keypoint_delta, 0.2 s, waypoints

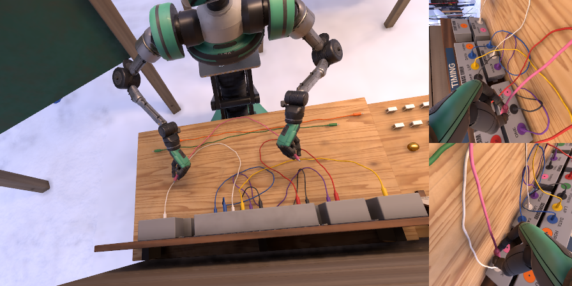R -345 950 220, -49 54 -68, 87 30 -39, 1, tips 15 35 124, 16 58 126, 6 45 63, -10 43 56, -22 42 51. L 159 869 264, 47 65 -60, 85 -14 51, 1, tips 15 -35 124, 17 -58 125, 7 -45 63, -10 -43 56, -22 -42 51. Base. Camera 1021, -17 92 36, 98 18 0

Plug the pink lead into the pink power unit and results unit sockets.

R501501477524504484517502492t502518493i503482493m500500500r500500500l500500500 L484509466471504481476503491t502484494i502517493m500500500r500500500l500500500 B500500500
